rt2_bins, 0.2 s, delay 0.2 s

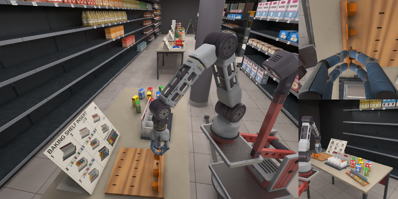R 756 132 125, 1 1 -100, 96 -26 0, 0, tips 19 -6 146, 18 8 146, -18 7 146, -18 -7 146. Base. Camera 880 684 747, -13 -86 -49, -99 16 -4

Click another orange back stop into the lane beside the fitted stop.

0 128 124 167 127 128 127 255 128 128 128 128 128 128 128 128 128 128 128 128 128 128 128
